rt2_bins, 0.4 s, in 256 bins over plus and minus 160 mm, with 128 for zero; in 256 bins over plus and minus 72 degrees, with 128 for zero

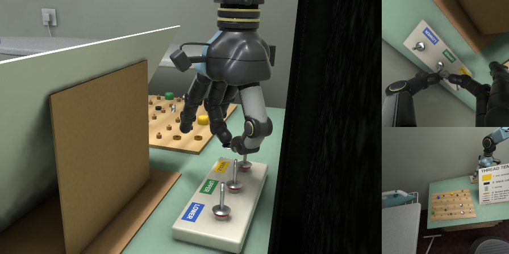R 784 -28 857, 0 0 -100, -62 78 0, 16, tips 0 -23 158, 30 106 171, 0 16 161, -30 106 171. Camera 843 -566 1077, -21 92 -34, 97 23 2

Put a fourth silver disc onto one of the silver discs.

0 131 72 127 128 128 123 253 128 128 128 128 128 128 128 128 128 128 128 128
